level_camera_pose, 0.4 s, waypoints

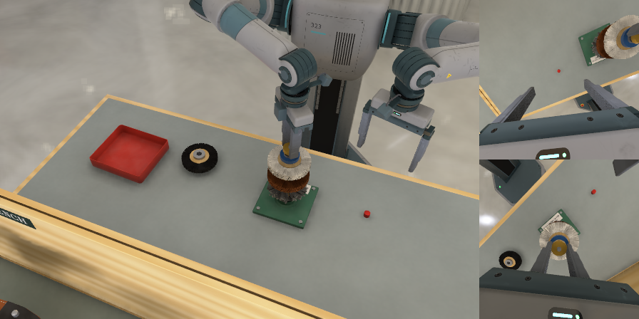R 109 845 806, 0 100 0, 31 0 -95, 36. L 343 811 747, -1 100 1, -79 -1 62, 128. Base. Camera 1082, -2 74 67, 100 3 0
R527711452500600500531500405036 L586703437499600501421499562128 B500500500

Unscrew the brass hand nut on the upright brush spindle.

R527711452500600501598500479026
